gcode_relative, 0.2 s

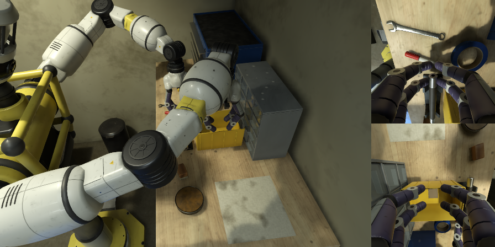R 828 11 166, 0 0 -100, -99 13 0, 45, tips 29 -35 234, 29 35 235, -29 35 234, -29 -35 234. L 683 284 60, -1 -14 -99, 99 -11 0, 4, tips 29 16 231, 29 -14 231, -29 -24 234, -29 24 234. Camera 562 -723 883, 10 73 -68, 98 -20 -6

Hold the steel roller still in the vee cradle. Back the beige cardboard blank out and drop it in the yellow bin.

T1 G91 G1 X0.0 Y0.0 Z0.0 A0.0 B0.0 C0.0 S48.0
T1 M100 (thumb) 0.0 -1.9 0.0
T1 M100 (index) 0.0 1.8 0.0
T1 M100 (middle) 0.0 2.2 0.0
T1 M100 (ring) 0.0 -3.1 0.0
T2 G91 G1 X0.0 Y0.0 Z0.0 A0.0 B0.0 C0.0 S4.6
